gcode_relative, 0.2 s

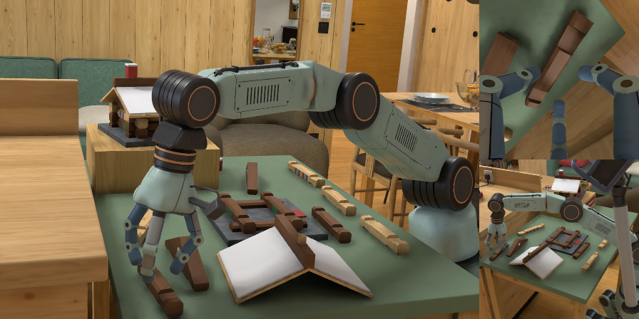R 593 370 47, 16 6 -99, 94 30 17, 52, tips 0 -34 147, 30 17 147, -30 17 146. Base. Camera 581 1200 426, -12 -96 -25, -99 11 6

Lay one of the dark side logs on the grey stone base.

G91 G1 X-0.4 Y0.0 Z-14.0 A0.0 B0.0 C0.0 S52.5
